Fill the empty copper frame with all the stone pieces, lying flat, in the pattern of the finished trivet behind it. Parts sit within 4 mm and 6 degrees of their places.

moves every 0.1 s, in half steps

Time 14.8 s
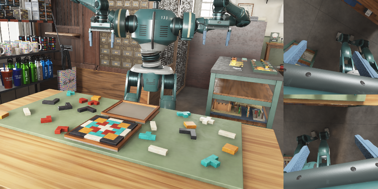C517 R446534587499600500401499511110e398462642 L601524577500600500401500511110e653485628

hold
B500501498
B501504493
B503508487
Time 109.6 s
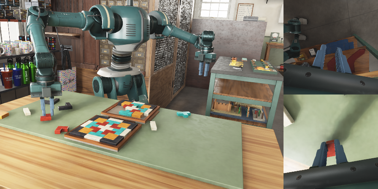C517 R411592473500600500592500540019e383499531 L591568584500600500565500424024e603525657

R549462521500484500500
R577466532500476500500
R600474542500468500500
R609484548500464500500
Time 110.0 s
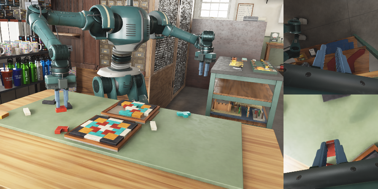C517 R426585479500600499584500555019e382498532 L591568584500600500565500424024e603525657

R611492549502464500500
R611498549502466500500
R611500547500466500500
R609504548500464500500e546542461
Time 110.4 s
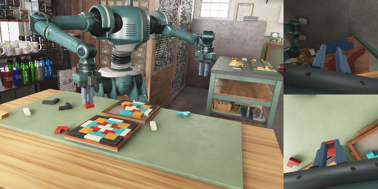C517 R450584489499600500566501575019e388507526 L591568584500600500565500424024e603525657

R609506548500464498500e558546460
R611506547500466498500e564550461
R605512547502468500500
R587516538500472500500
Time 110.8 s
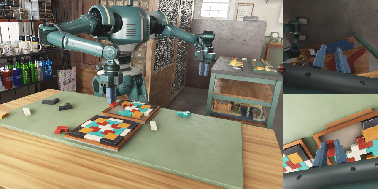C517 R474586499500600500545500589019e402518517 L591568584500600500565500424024e603525657

R562520527500480498500
R532514514500490498500
hold
hold
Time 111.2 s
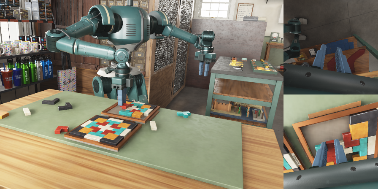C517 R482588503500600500536500593019e409522515 L591568584500600500565500424024e603525657

hold
R497502504
R495504507
R495506507
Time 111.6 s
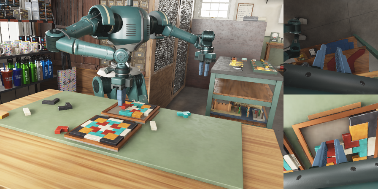C517 R482589503500600500537500593019e408522515 L591568584500600500565500424024e603525657

R497508504
R500516500
R502524498
R502520500
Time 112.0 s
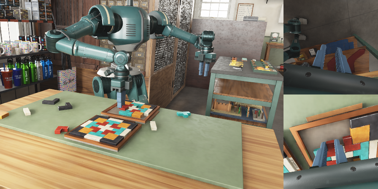C517 R482592504500600500537500593019e408523515 L591568584500600500565500424024e603525657

R502512500500500500510
R500504500500500500505
R500502500
hold
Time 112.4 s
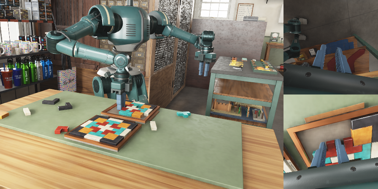C517 R482594504500600500537500593024e409524515 L591568584500600500565500424024e603525657

R500498500
R500484500
R496472497500500500526
R477468494500498500500
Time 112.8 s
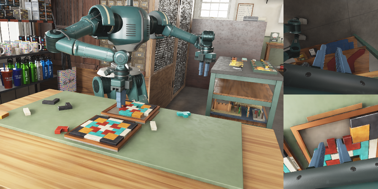C517 R481590503500600500536500593033e408523515 L592568584500600500565500424024e603525657

R452472487
R421478478498496500500
R399486474500494500500
R387490472500494500500
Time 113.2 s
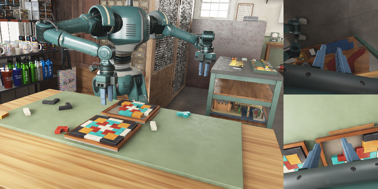C517 R466586500500600500534500594050e395514520 L591568584500600500565500424024e603525657

R386492469500496500500
R386492469500494502500
R388494470500494502500
R388494470500494500500
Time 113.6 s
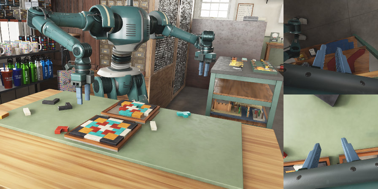C517 R442584493500600500530500595050e383500531 L591568584500600500565500424024e603525657

R386496467498496500500
R388498468498496502500
R388500470500494502500e480474533
R386502469500494500500
